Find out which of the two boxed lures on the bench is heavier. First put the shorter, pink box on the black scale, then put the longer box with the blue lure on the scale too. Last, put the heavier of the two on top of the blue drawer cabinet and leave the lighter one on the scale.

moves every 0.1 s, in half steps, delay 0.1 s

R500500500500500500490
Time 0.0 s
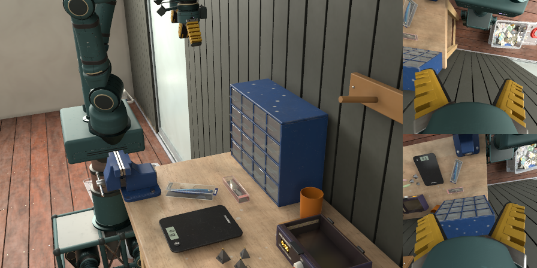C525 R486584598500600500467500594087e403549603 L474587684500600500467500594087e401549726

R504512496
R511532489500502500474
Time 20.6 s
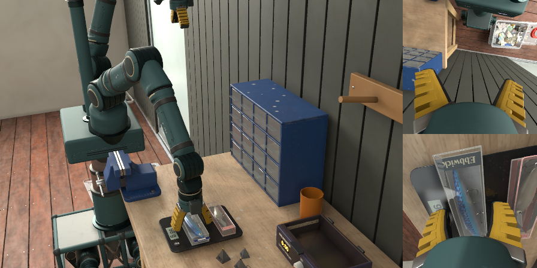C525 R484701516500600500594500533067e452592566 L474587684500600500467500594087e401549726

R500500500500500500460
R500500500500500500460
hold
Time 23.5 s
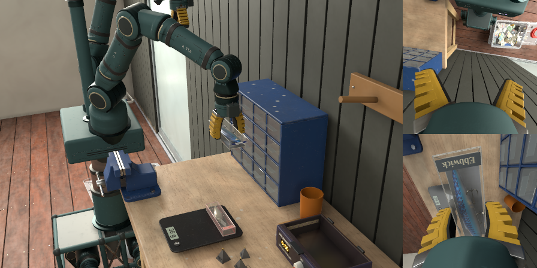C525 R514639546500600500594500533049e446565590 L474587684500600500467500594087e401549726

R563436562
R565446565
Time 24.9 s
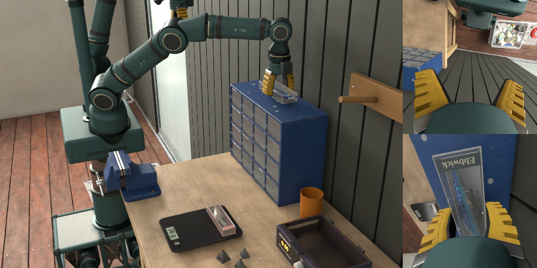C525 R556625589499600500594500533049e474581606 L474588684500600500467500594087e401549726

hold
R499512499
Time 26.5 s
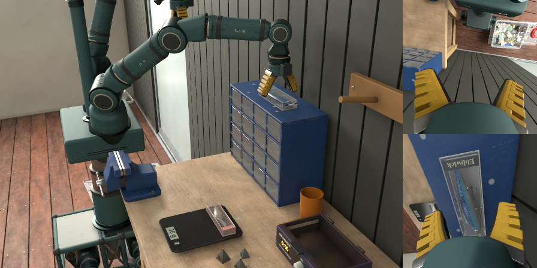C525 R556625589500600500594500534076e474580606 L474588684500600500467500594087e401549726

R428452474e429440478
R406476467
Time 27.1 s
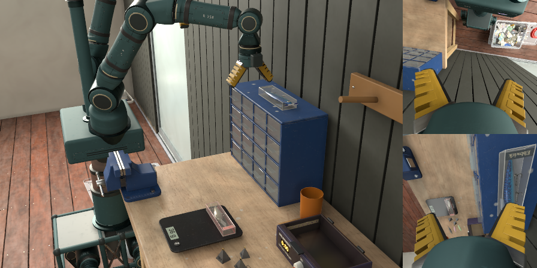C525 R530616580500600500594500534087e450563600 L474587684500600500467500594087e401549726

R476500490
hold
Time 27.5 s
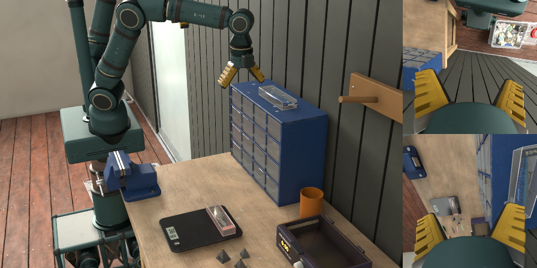C525 R526615578500600500594500534087e444560600 L474587684500600500467500594087e401549726

hold
hold
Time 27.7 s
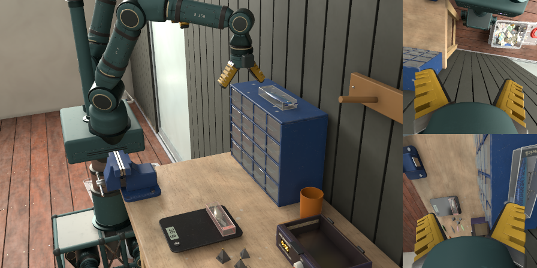C525 R526615578500600500594500534087e444560600 L474587684500600500467500594087e401549726

hold
hold
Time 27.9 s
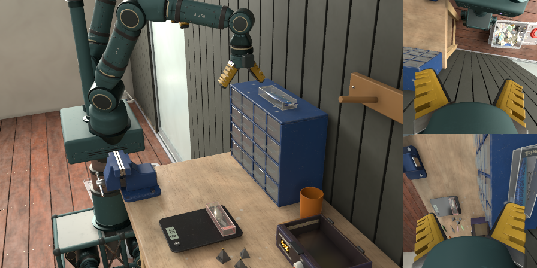C525 R526615578500600500594500534087e444560600 L474587684500600500467500594087e401549726

hold
hold
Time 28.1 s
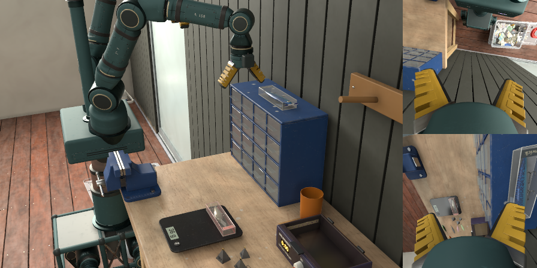C525 R526615578500600500594500534087e445560600 L474587684500600500467500594087e401549726

done
